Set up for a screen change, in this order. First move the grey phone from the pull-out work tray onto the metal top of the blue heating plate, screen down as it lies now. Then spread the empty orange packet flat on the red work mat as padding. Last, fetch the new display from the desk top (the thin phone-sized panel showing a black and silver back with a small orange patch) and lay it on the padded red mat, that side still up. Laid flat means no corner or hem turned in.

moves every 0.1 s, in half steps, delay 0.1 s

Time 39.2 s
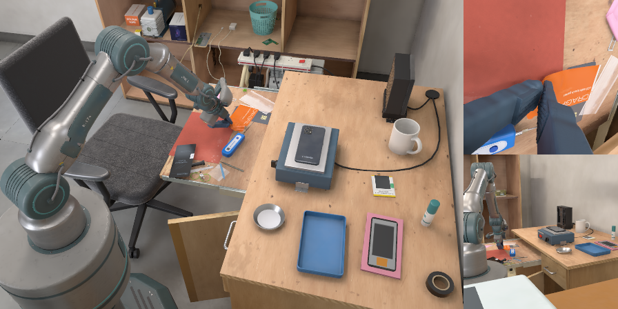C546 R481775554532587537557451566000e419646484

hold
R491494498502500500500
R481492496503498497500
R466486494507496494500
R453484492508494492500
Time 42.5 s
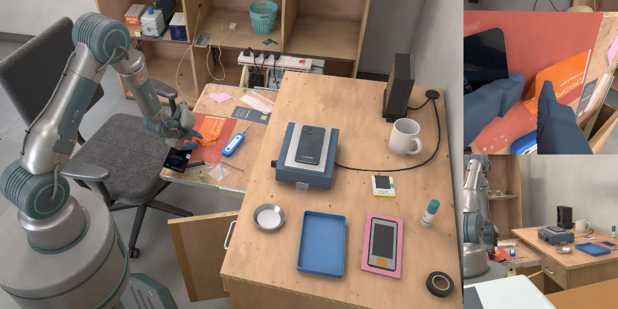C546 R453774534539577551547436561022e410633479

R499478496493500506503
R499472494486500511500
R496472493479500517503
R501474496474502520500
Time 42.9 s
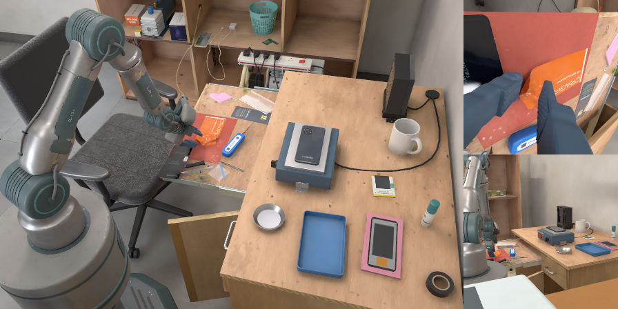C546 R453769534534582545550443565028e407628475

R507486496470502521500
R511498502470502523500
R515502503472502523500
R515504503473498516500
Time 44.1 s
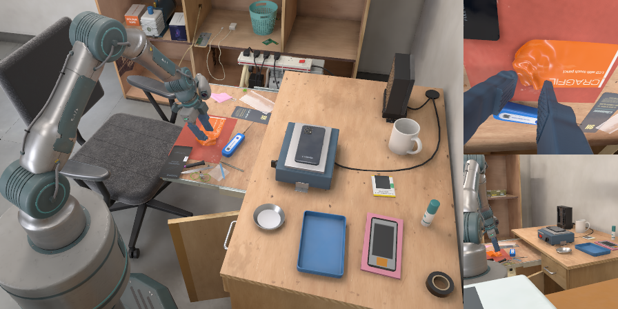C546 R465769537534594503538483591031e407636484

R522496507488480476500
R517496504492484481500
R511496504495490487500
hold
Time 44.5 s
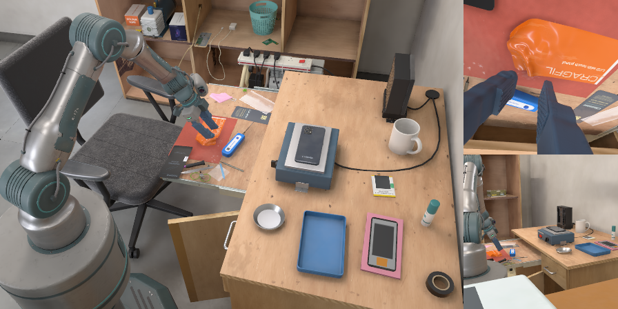C546 R469768539547588502523486596031e405638487

hold
R499498496500500500500
hold
R500498498500500500503
R504502499
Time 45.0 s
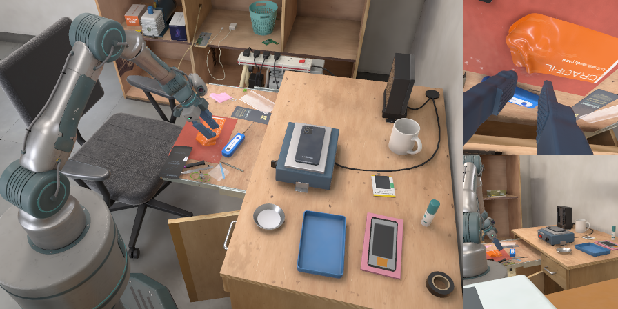C546 R469768539548587501522486597031e405638487

R506510499498500500500
R510520498496498501500
R512526499
R512524499498498500500
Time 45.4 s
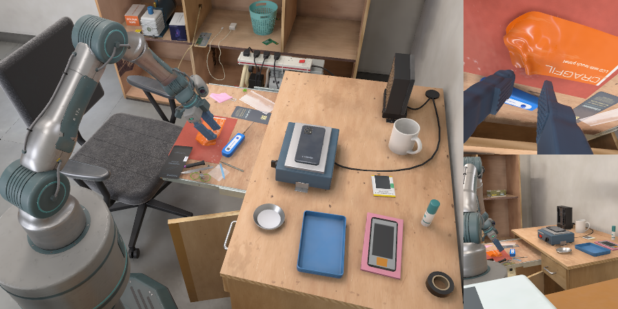C546 R471772539548588500521488597034e407642489

R506522499
R504520499
R502516498
R502512498
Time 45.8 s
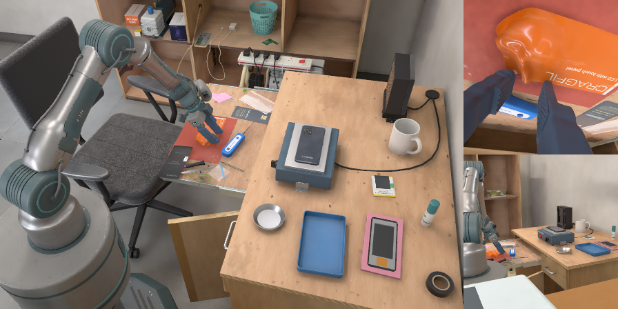C546 R473777539548588500521489597034e409645491

R500506498
hold
hold
hold
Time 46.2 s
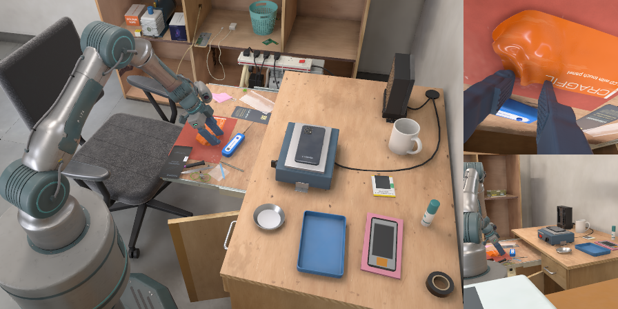C546 R473777539548588499521489597034e409646491

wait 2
R500506498500500500505
R500506498498500500510
hold
R500506498498500500500
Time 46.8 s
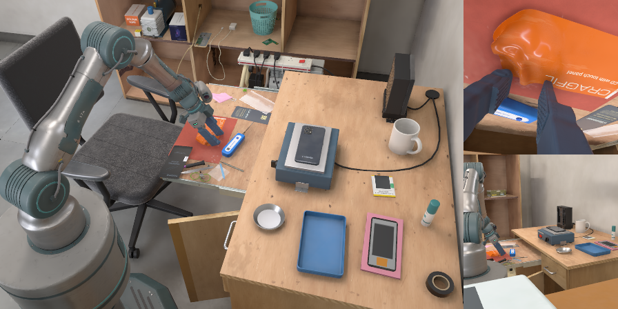C546 R473777540548588498521491597043e409646491

hold
hold
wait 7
R499506496502500500505
R499506496500500500509
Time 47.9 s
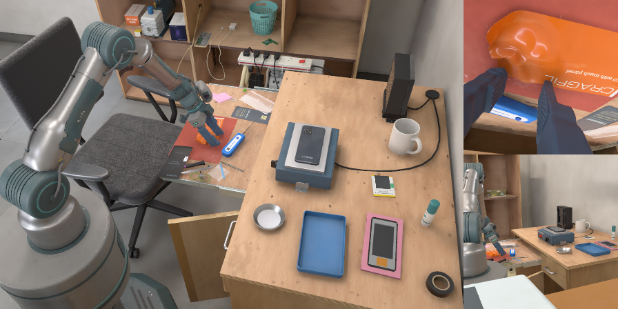C546 R473777540548588498521491597044e409647492

hold
hold
R499506496502500500500
hold
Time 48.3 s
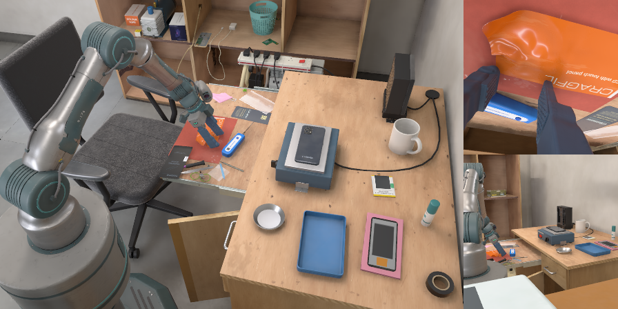C546 R473777540548588498521492597053e409647492

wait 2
R499502496
R499494496
R499480496
R499462496
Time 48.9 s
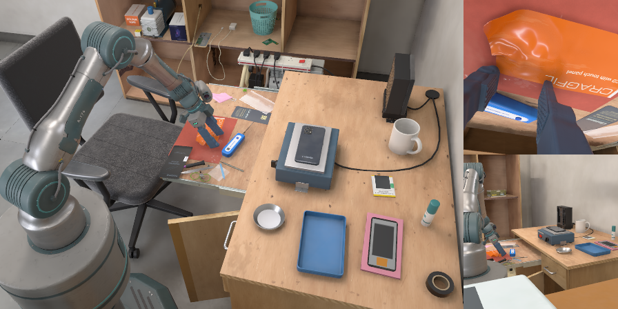C546 R473777540548588498521491597053e409645491

R497450497500496500500
R495450495498490500500
R492462494498480498500
R490478492498472498500
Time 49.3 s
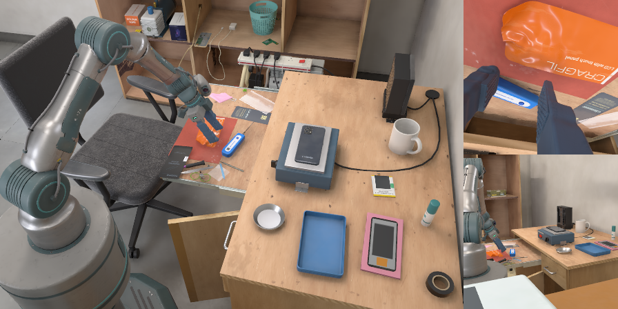C546 R472768539548588500516492598053e407638487

R486490491496466499500
R486494491496462499500
R483496489498462500500
R483496488498462500500
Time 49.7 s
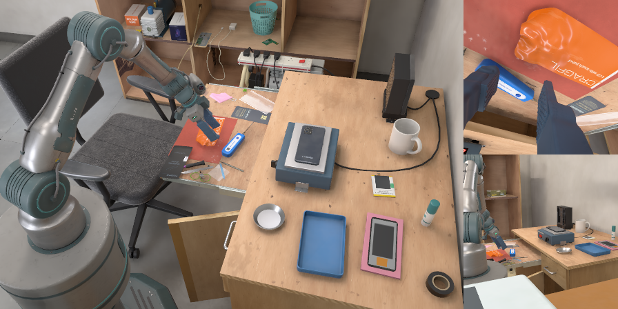C546 R470766538548587509490495599053e406634483

R483496488498462500500
R483496489498462502500
R483496489499462504500
R481498488497462505500
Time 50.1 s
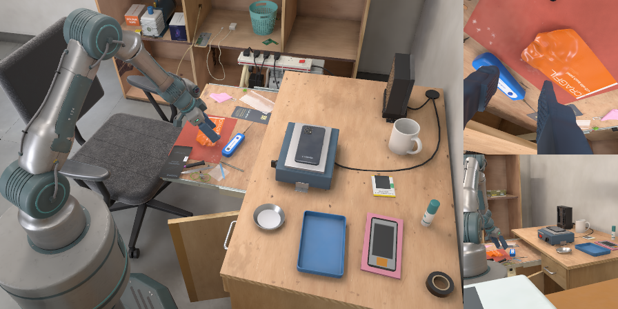C546 R466766536543588521463496593053e407630478

R480498486498462502500
R481498488499462504497
R483500488499468504500
R486498491499474504500
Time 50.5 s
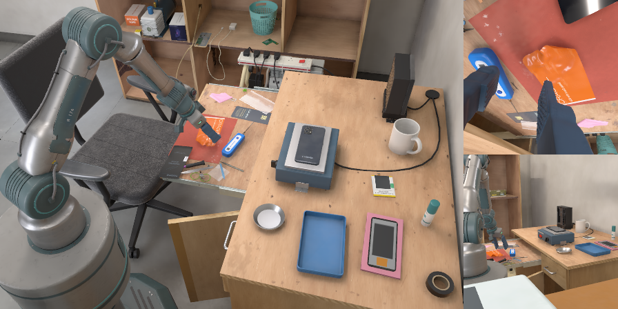C546 R463766534533589530440496580053e408628474

R488500491498482502500
hold
R497500497500498500500
hold
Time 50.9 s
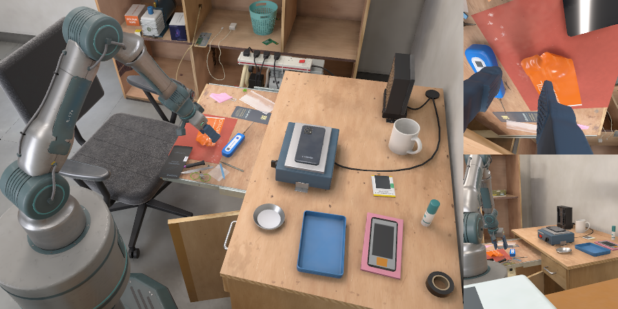C546 R461766533529590533432496573050e409627473

hold
R497498497
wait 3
R497498497500494500500
R492498494500486502500
R488498491501478504500
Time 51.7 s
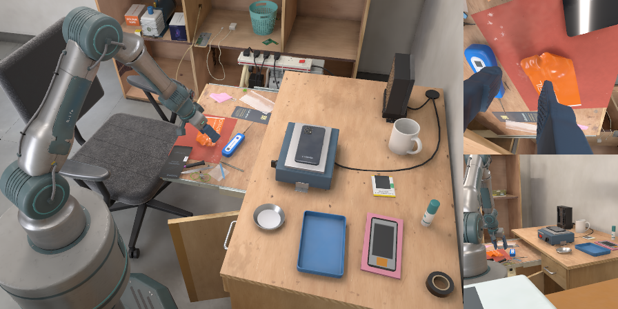C546 R461766533528590534429496571050e409627473

R485498487499472504500
R480498486497466505500
R478498486497464505500
R478498486497462505500
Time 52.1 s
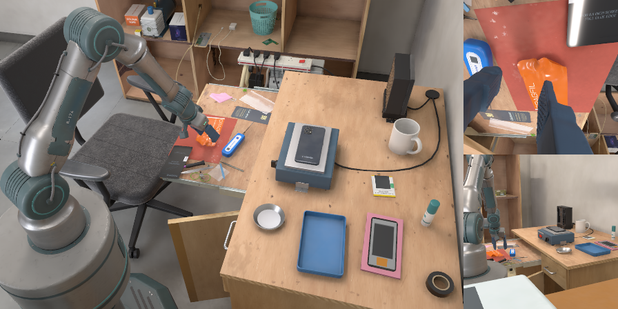C546 R457765531518591538416494554050e411626470

R478498486497462505500
R481498488497464505500
R485498487497470505500
R488498491499478504500
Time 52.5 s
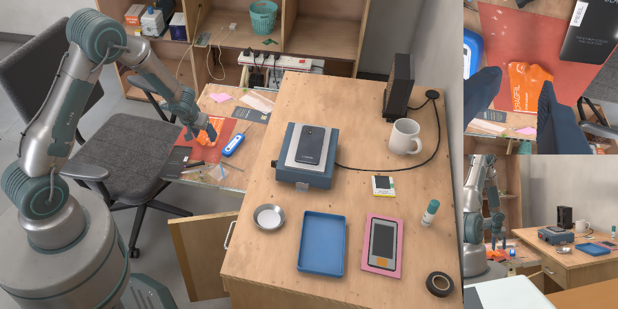C546 R453765529505592539405493531050e413626468

R493496495498486502500
hold
hold
R497498497
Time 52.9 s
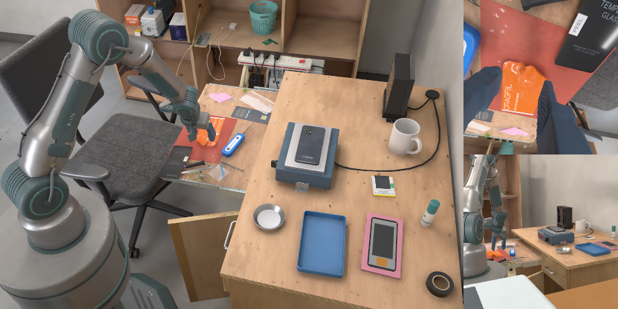C546 R452765528501593538403491522050e413626467

hold
hold
R503502505499498504482
R509508510496498509473
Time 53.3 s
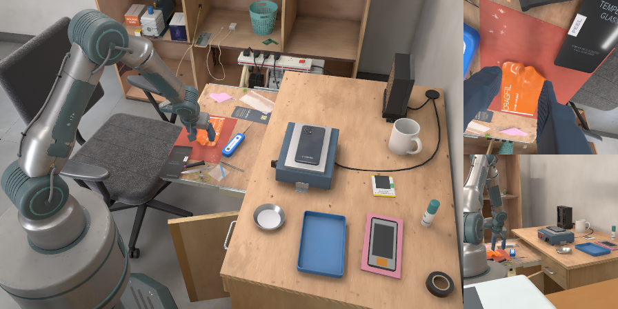C546 R452765528500593538403491522050e414627468

R518518516491496514500
R521524520488496517500
R520528516488496517500
R513528511492498512500
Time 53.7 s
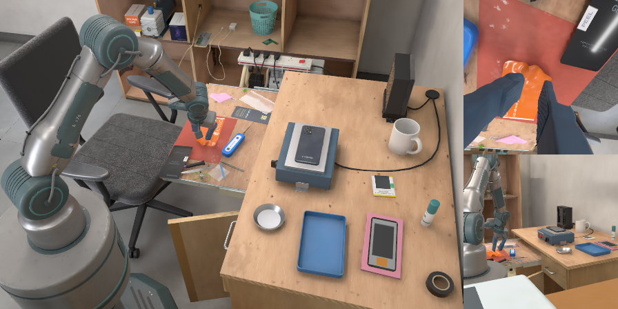C546 R456770532489594531404482521023e420636473

R507520505497498507500
R500512502
hold
hold
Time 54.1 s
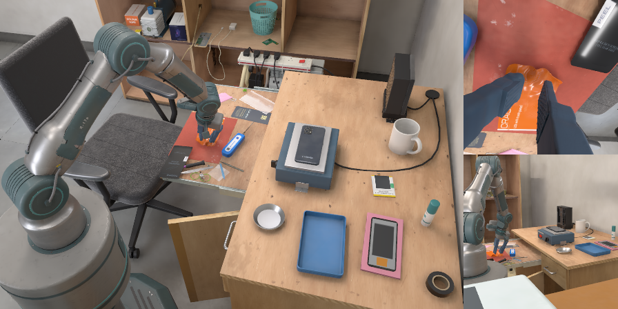C546 R457774534484595528405478520023e423639474

hold
R500500498
R500504498
R500508498
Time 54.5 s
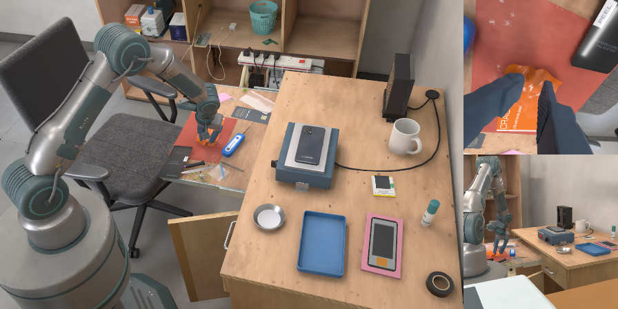C546 R457775534484595528404478520023e423640475

R500512498
R500514498
R500514498
R500510498
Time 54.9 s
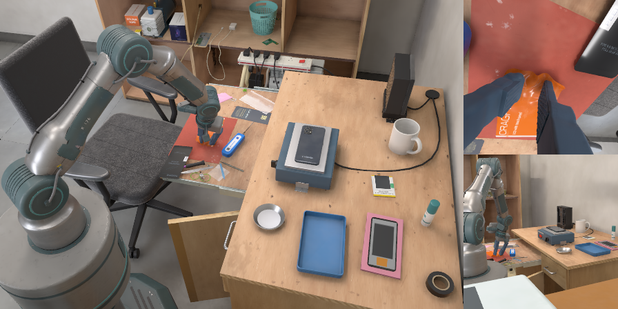C546 R457778534484595528404478520023e424642476

R500506498
hold
hold
hold
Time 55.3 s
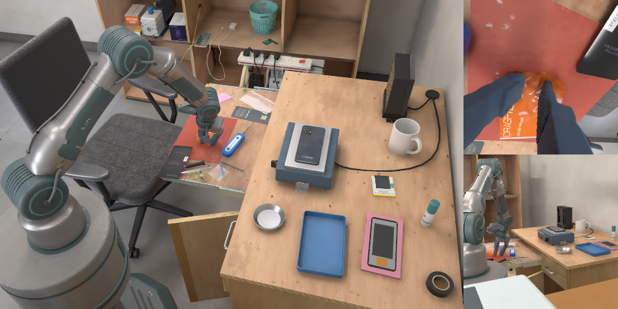C546 R457778534485595528404479520022e424642476

hold
R494504499499500496507
R490504500498500490512
R484504502497500488500
R482504500498500490500
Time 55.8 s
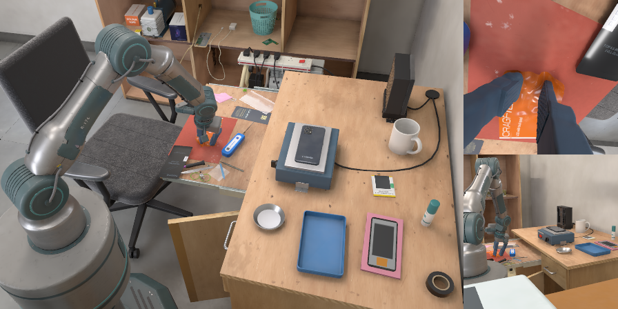C546 R456778534490596527403484520033e421640477

hold
hold
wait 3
R495504497500500502500
R496506499498500502500
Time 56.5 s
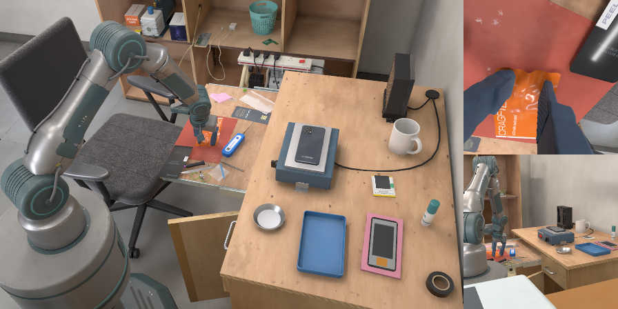C546 R455778534493596527403488521034e420639477

R496506499494500501500
R496506499490498502503
R496508499490498502500
R496508499490498500508
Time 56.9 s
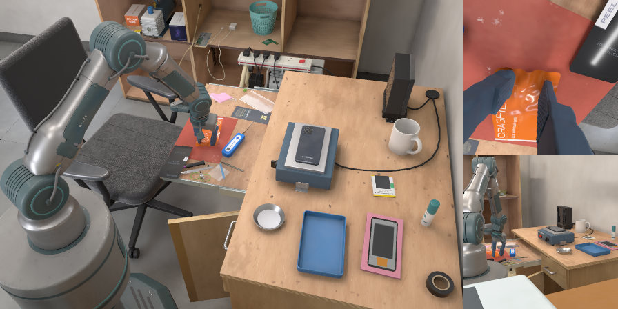C546 R455779534493598521403489520036e419640479

R496506499490500500500
R497506497492500502500
hold
hold
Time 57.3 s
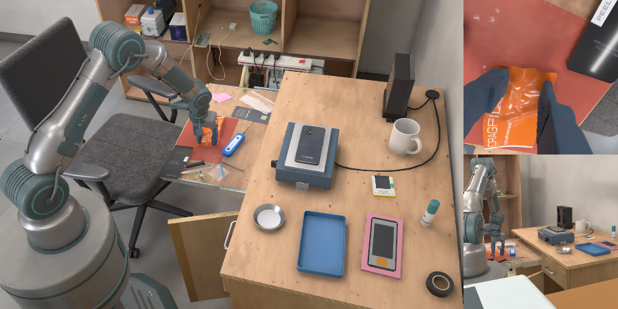C546 R455779534494599515403491521042e418641480

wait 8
R499502496
R499498496
R497490497
R497480495502502500500
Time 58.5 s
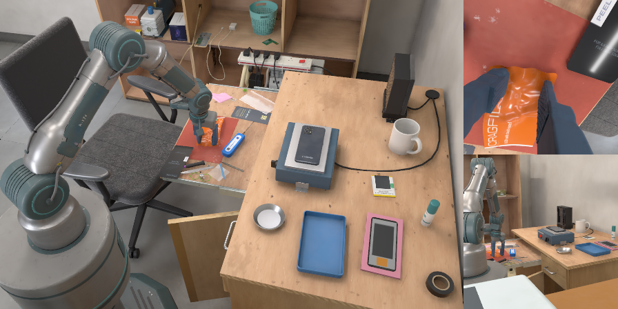C546 R455779534493599515403490521042e418641480

R498464490508506498500
R497452486512510497500
R496448482516512496500
R496452482516512496500
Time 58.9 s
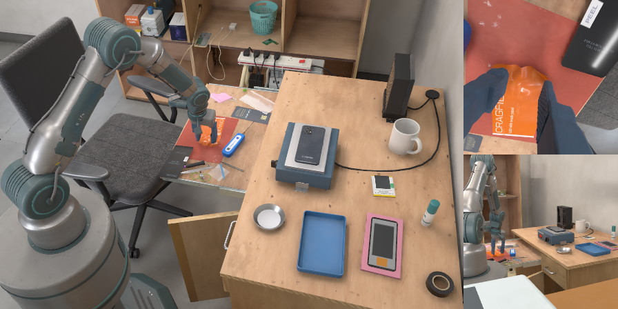C546 R454771532496598521404490525042e415633474

R496462484512510497500
R497474488508508498500
hold
R499494496
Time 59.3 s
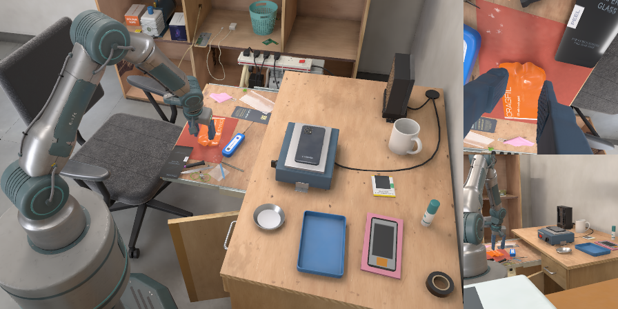C546 R454765530500596529405490531042e413628470

hold
hold
R508490492504504499503
R521480483505510497505
R538464469509518494500
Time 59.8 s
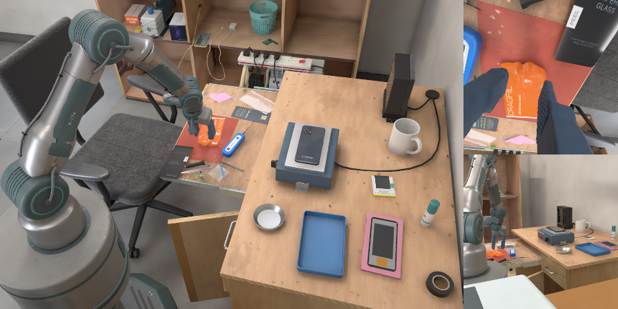C546 R455764529500595531406490533047e413626468

R550452460510526491500
R561444453512530489500
R566442448513532487505
R568440447513534485500
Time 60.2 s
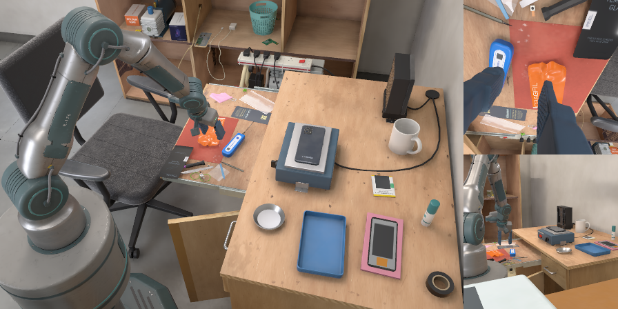C546 R466754521513592537413492549051e411620458

R568438446511534485503
R569440445511534485500
R571442443511534483500
R572446440509534484500
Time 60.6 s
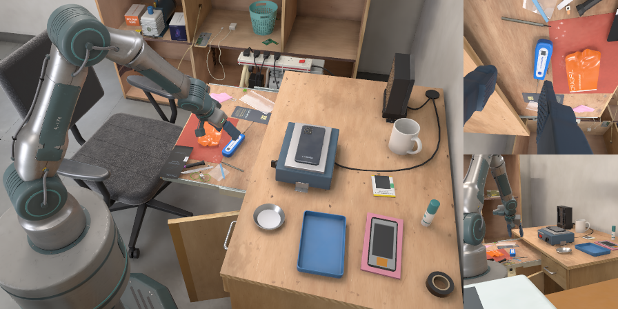C546 R481741510531586540427495568055e408614449

R574450438507534484505
R580456437505534485500
R581460434505534485503
R581462432505536487500
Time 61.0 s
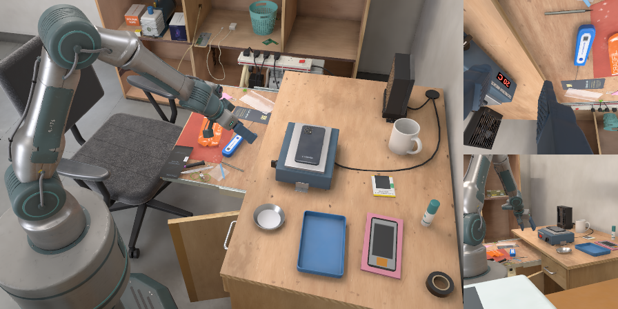C546 R497732498549580534445498584063e408612443

R580462430505536487503
R582462430503536487500
R582468430501536487503
R584478429500538490500
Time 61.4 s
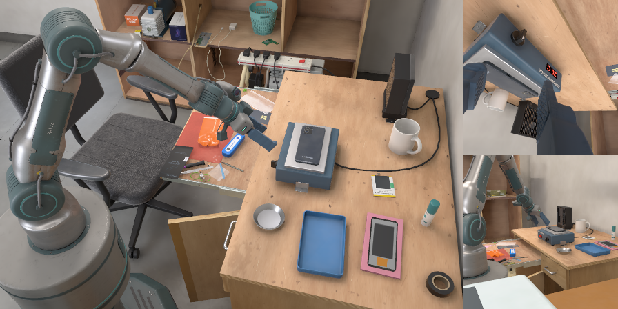C546 R515725483563574522468499595069e411613440

R584486427500538492503
R586494427501536494500
R586496427503536493500
R584500427503536493500
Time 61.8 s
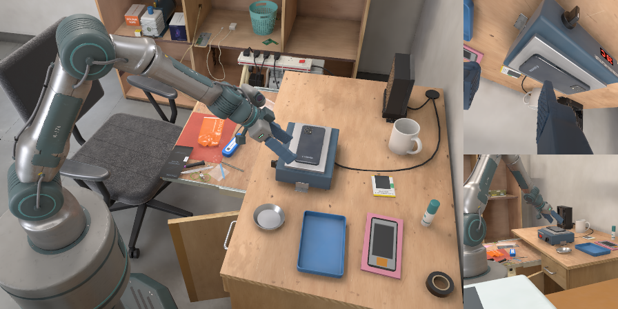C546 R533723468570571505494499600072e419618439

R584500427503536493505
R584502427503536495500
R584506427503534497503
R580518430503532497500
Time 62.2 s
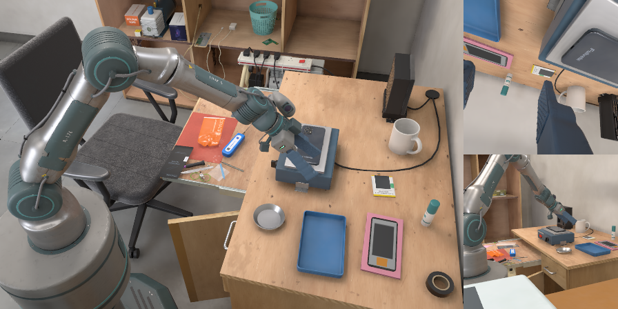C546 R551724453571569489519496598080e431626438

R577530433505532497503
R575540435506532499500
R574544438508532500500
R569546441508528500500
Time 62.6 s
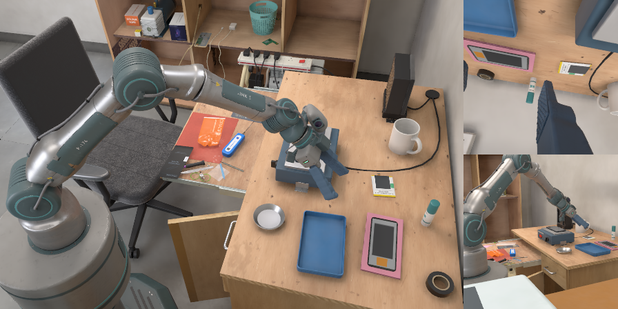C546 R568731438567570476541492591083e444641436

R564542446508526498500
R548532460505520497500
R532520476505512497500
R512506491
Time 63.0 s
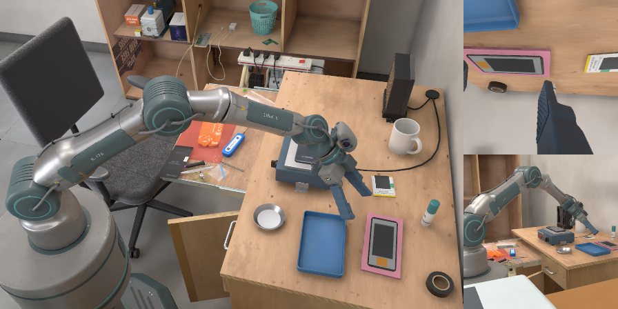C546 R580739428562572468556487582083e453656434

hold
R498498500
hold
hold
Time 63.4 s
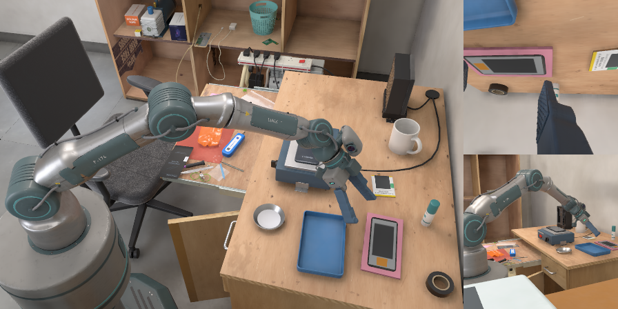C546 R581740427562572469557486581083e454656434

R503500495
R511506487
R522516472
R532524462
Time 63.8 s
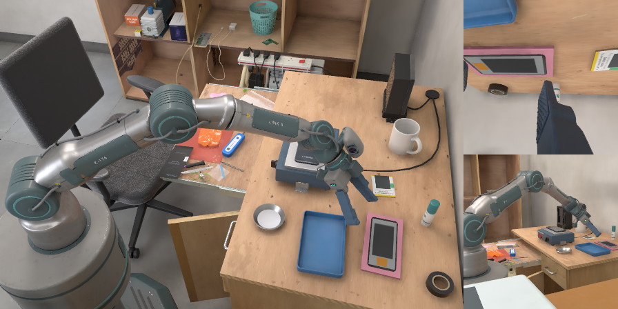C546 R583741425562572469557486581083e456660432

R541528454498502498500
R544528451
R541528456
R534526461
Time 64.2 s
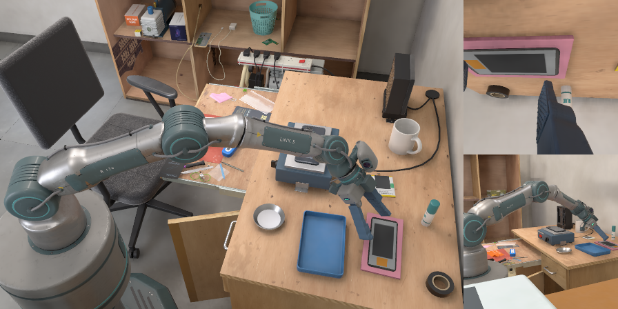C546 R592748416562572467558487581083e462677428

R525524474
R515522486
R507518494
R500514498
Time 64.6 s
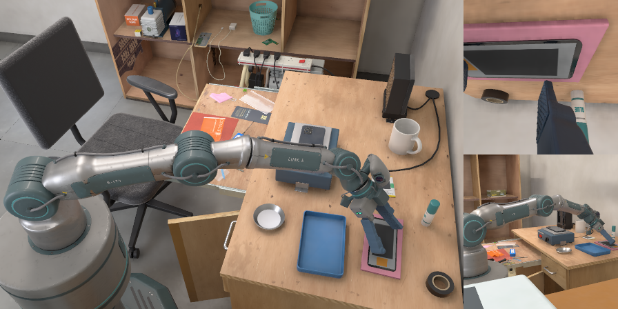C546 R598753411562571467558487581083e464691426

R498508498
R498508498
hold
hold
